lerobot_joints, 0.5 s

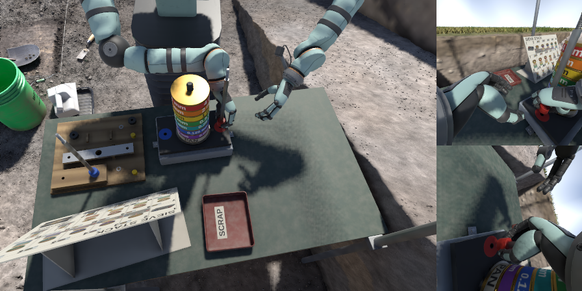R joints 60 -1 -74 83 40 -97 76, 415 151 829, 23 -26 -94, 77 64 1, 20, tips 12 23 104, 17 57 105, 3 55 104. L joints 55 93 -86 119 53 4 79, 419 261 915, -2 -71 -71, -100 4 0, 49, tips 12 -9 104, 18 -71 105, 3 -70 105. Torso joints 269. Base. Camera 900 89 1587, -46 6 -89, 4 100 4
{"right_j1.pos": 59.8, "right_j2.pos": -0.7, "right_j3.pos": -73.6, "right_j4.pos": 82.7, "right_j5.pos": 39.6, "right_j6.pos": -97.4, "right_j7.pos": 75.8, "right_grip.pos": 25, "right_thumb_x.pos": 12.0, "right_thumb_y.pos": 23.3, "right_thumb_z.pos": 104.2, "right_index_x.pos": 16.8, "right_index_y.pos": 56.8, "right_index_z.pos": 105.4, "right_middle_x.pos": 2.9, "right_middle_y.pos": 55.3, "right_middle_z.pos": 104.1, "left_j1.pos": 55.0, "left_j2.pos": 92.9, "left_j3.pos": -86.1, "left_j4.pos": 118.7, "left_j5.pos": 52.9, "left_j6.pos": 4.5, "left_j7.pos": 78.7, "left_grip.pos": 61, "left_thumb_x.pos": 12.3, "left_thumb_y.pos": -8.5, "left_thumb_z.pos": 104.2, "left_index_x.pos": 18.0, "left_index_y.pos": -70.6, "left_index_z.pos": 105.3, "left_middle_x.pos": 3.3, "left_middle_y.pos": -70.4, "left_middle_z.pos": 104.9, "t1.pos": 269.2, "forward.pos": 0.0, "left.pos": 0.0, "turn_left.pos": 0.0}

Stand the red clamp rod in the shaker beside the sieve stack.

{"right_j1.pos": 59.1, "right_j2.pos": -0.8, "right_j3.pos": -74.6, "right_j4.pos": 81.8, "right_j5.pos": 38.3, "right_j6.pos": -96.0, "right_j7.pos": 75.9, "right_grip.pos": 7, "right_thumb_x.pos": 14.6, "right_thumb_y.pos": 47.2, "right_thumb_z.pos": 95.2, "right_index_x.pos": 16.6, "right_index_y.pos": 37.9, "right_index_z.pos": 98.5, "right_middle_x.pos": 3.6, "right_middle_y.pos": 49.4, "right_middle_z.pos": 102.0, "left_j1.pos": 55.0, "left_j2.pos": 92.9, "left_j3.pos": -86.1, "left_j4.pos": 118.7, "left_j5.pos": 52.9, "left_j6.pos": 4.5, "left_j7.pos": 78.8, "left_grip.pos": 62, "left_thumb_x.pos": 12.5, "left_thumb_y.pos": -8.7, "left_thumb_z.pos": 104.2, "left_index_x.pos": 17.2, "left_index_y.pos": -70.6, "left_index_z.pos": 105.3, "left_middle_x.pos": 3.4, "left_middle_y.pos": -70.3, "left_middle_z.pos": 105.0, "t1.pos": 269.3, "forward.pos": 0.0, "left.pos": 0.1, "turn_left.pos": 0.0}
